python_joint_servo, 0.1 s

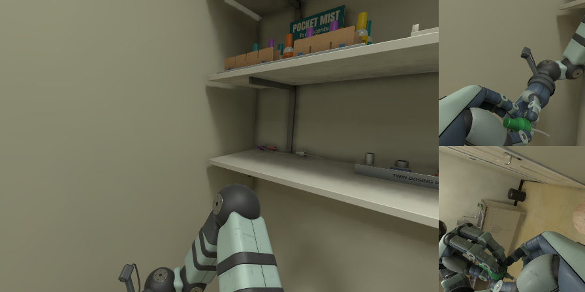R joints 157 44 -31 124 -71 -57 52, 310 -194 511, -48 82 31, 53 55 -64, 15, tips 14 19 105, 14 57 106, 5 38 53, -8 36 47. L joints 116 15 99 122 43 10 3, 311 -182 523, -30 -60 -74, -80 58 -14, 14, tips 13 -25 104, 20 -51 105, 5 -51 105, -8 -36 47. Torso joints 836. Base. Head -70 10. Camera 86 -90 891, 34 -93 -18, -94 -34 0
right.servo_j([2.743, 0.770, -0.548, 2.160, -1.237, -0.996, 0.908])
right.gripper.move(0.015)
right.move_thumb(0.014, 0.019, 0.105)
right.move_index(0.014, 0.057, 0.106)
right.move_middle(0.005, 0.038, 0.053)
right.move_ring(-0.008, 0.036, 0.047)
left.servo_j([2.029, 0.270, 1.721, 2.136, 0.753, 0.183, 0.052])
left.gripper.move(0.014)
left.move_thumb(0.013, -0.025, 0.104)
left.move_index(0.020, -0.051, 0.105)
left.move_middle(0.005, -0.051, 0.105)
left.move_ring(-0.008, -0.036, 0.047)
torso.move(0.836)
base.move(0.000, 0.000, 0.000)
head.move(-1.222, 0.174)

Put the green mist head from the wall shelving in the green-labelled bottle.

right.gripper.move(0.023)
right.move_thumb(0.013, 0.014, 0.105)
right.move_index(0.013, 0.064, 0.106)
right.move_middle(0.005, 0.038, 0.058)
right.move_ring(-0.008, 0.034, 0.052)
left.gripper.move(0.000)
left.move_thumb(0.015, -0.042, 0.098)
left.move_index(0.018, -0.042, 0.102)
left.move_middle(0.004, -0.042, 0.101)
left.move_ring(-0.008, -0.035, 0.047)
head.move(-1.220, 0.175)
